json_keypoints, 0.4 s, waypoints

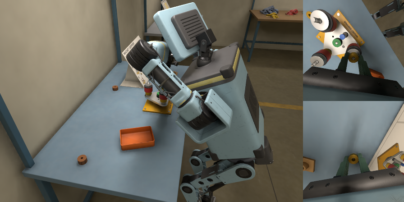R 560 -464 15, -1 0 -100, 72 70 -1, 28. L 344 -50 165, 0 0 -100, -73 68 0, 29. Base. Camera -20 932 774, 34 -76 -56, -91 -41 -1
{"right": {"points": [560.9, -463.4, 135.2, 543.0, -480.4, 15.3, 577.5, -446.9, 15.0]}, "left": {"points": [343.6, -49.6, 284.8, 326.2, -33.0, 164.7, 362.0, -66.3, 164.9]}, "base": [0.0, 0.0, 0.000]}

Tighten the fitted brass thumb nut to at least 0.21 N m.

{"right": {"points": [561.1, -463.2, 135.2, 546.9, -476.6, 15.3, 574.0, -450.4, 15.1]}, "left": {"points": [343.8, -49.4, 284.8, 331.8, -35.6, 164.8, 356.5, -63.6, 164.9]}, "base": [0.1, -0.2, 0.000]}
